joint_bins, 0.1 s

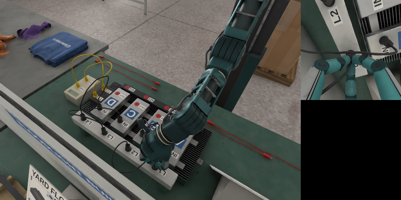R joints -3 52 36 -34 -64 -119, 672 -28 167, 1 -1 -100, -66 75 -1, 4, tips 0 -10 153, 10 6 154, -8 5 153. Torso joints 811. Base. Camera 911 99 769, -56 -37 -74, -57 82 3

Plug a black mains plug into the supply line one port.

128 121 151 132 115 118 66 128 128 128 128 128 128 128 128 128 128 128 128 128
